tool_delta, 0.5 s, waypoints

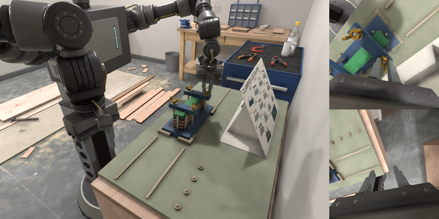R -167 345 354, 0 100 0, -63 0 -78, 50. L 196 432 829, 0 100 0, 100 0 4, 19. Base. Camera 600, -1 54 84, 100 2 0

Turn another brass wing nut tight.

R500501500501500500500 L500499500500500632492 B500500500
